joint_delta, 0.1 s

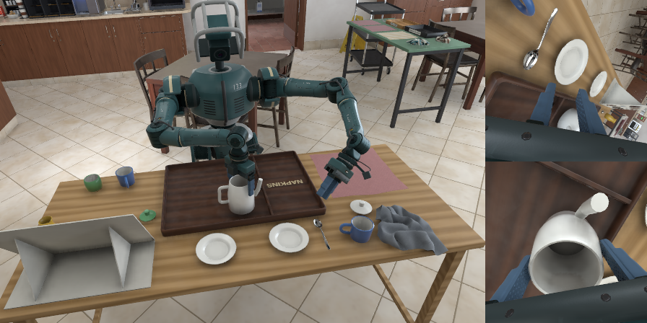R joints 87 9 -83 77 -95 95 122, 495 9 116, 0 1 -100, 82 58 1, 93. L joints 105 48 -125 65 -25 53 15, 618 277 134, 30 -64 -71, 31 -64 71, 30. Torso joints 356. Base. Camera 1436 -107 863, -82 11 -56, 16 99 -4

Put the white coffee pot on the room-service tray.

R498500499500498499500492 L500500500501500500500500 B500500500
